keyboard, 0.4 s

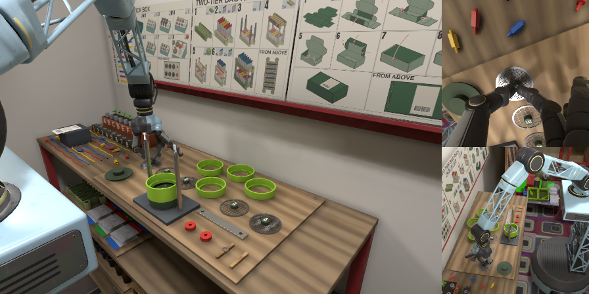R -288 451 1015, 0 100 0, 92 0 39, 0, tips 0 -11 176, 30 116 165, 0 12 178, -30 114 166. Base. Camera 1275, -1 38 93, 100 2 0

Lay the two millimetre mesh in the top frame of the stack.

> d27 r35 s28 q1 x1 index 0 -3 2 ring 0 -8 4
